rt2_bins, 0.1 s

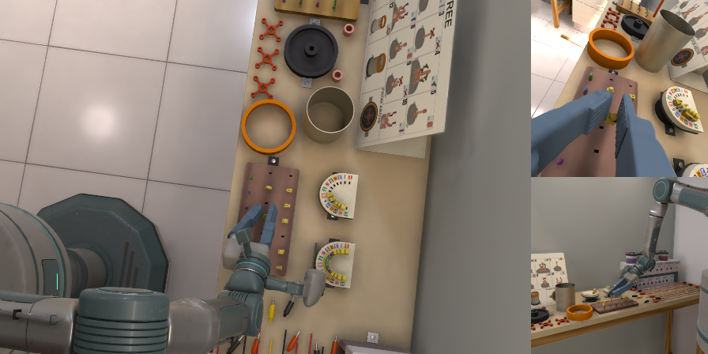R 570 226 75, 12 79 -60, 99 -6 12, 11. Base. Camera 559 135 1301, 0 13 -99, 99 13 1

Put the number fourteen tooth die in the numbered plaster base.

0 132 129 143 122 132 117 230 128 128 128
